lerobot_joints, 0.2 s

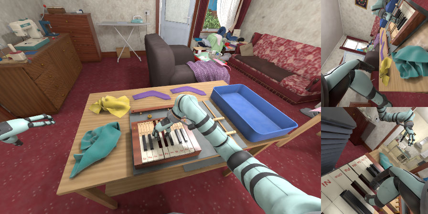R joints 43 30 -19 102 114 -115 -6, 456 -96 73, -5 3 -100, -6 100 3, 21, tips 12 18 103, 17 52 106, 3 52 107. L joints 8 72 17 129 93 -66 -3, 466 328 213, 49 10 -87, -58 78 -24, 81, tips 13 10 103, 18 -89 104, 3 -90 105. Torso joints 202. Base. Head -12 33. Camera 171 -15 548, 71 -17 -69, -20 -98 4
{"right_j1.pos": 43.4, "right_j2.pos": 29.9, "right_j3.pos": -19.5, "right_j4.pos": 101.5, "right_j5.pos": 113.9, "right_j6.pos": -115.1, "right_j7.pos": -5.7, "right_grip.pos": 26, "right_thumb_x.pos": 11.7, "right_thumb_y.pos": 18.0, "right_thumb_z.pos": 103.3, "right_index_x.pos": 17.4, "right_index_y.pos": 51.9, "right_index_z.pos": 106.1, "right_middle_x.pos": 3.3, "right_middle_y.pos": 51.8, "right_middle_z.pos": 106.6, "left_j1.pos": 7.8, "left_j2.pos": 72.2, "left_j3.pos": 16.8, "left_j4.pos": 128.9, "left_j5.pos": 92.6, "left_j6.pos": -65.8, "left_j7.pos": -3.3, "left_grip.pos": 100, "left_thumb_x.pos": 12.7, "left_thumb_y.pos": 10.4, "left_thumb_z.pos": 103.3, "left_index_x.pos": 17.8, "left_index_y.pos": -89.1, "left_index_z.pos": 104.2, "left_middle_x.pos": 3.4, "left_middle_y.pos": -89.6, "left_middle_z.pos": 105.2, "t1.pos": 202.5, "forward.pos": 0.0, "left.pos": 0.0, "turn_left.pos": 0.0, "pan.pos": -12.0, "tilt.pos": 33.4}

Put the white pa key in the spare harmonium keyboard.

{"right_j1.pos": 43.3, "right_j2.pos": 30.2, "right_j3.pos": -19.3, "right_j4.pos": 101.6, "right_j5.pos": 114.2, "right_j6.pos": -115.2, "right_j7.pos": -5.8, "right_grip.pos": 34, "right_thumb_x.pos": 12.7, "right_thumb_y.pos": 19.0, "right_thumb_z.pos": 104.3, "right_index_x.pos": 20.4, "right_index_y.pos": 54.9, "right_index_z.pos": 105.1, "right_middle_x.pos": 5.3, "right_middle_y.pos": 54.8, "right_middle_z.pos": 104.6, "left_j1.pos": 8.0, "left_j2.pos": 72.3, "left_j3.pos": 16.8, "left_j4.pos": 129.0, "left_j5.pos": 92.5, "left_j6.pos": -65.8, "left_j7.pos": -3.2, "left_grip.pos": 100, "left_thumb_x.pos": 12.7, "left_thumb_y.pos": 10.2, "left_thumb_z.pos": 103.3, "left_index_x.pos": 17.8, "left_index_y.pos": -89.0, "left_index_z.pos": 104.3, "left_middle_x.pos": 3.4, "left_middle_y.pos": -89.4, "left_middle_z.pos": 105.3, "t1.pos": 202.3, "forward.pos": 0.0, "left.pos": -0.1, "turn_left.pos": 0.0, "pan.pos": -11.9, "tilt.pos": 33.5}
